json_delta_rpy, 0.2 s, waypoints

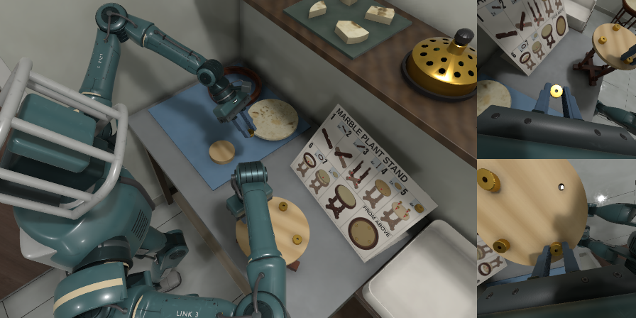R 397 -72 228, 0 -1 -100, -96 -29 0, 23. L 483 177 269, 38 -54 -75, -82 -57 -1, 22. Base. Camera 257 -426 1073, 17 53 -83, 95 -31 -1

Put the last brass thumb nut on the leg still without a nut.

{"right": {"position": {"x": 0.1, "y": 0.0, "z": 0.0}, "rotation": {"roll": 0.3, "pitch": 0.5, "yaw": 29.6}, "grip": 0.34}, "left": {"position": {"x": 0.0, "y": 0.0, "z": 0.3}, "grip": 0.00}, "base": {"forward": -0.1, "left": 0.0, "turn_left": 0.0}}
